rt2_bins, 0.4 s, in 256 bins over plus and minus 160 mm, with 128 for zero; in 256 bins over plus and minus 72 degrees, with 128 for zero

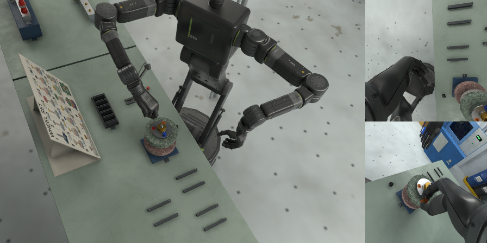R 471 -9 1057, 0 0 -100, 7 100 0, 8, tips 15 34 124, 24 55 125, 7 58 125, -10 43 56, -22 42 51. L 392 320 1047, 8 -75 -66, 1 -66 75, 40, tips 15 -19 124, 21 -74 125, 4 -75 125, -12 -75 122, -28 -77 109. Base. Camera 1213 455 2294, -53 -21 -82, -52 85 11

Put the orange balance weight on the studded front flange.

0 122 148 137 128 128 157 255 128 128 128 128 128 128 128 128 128 128 128 128 128 128 128 128 128 128 128 128 128 149 128 128 128 128 128 128 128 128 128 128 128 128 128 128 128 128 128 128
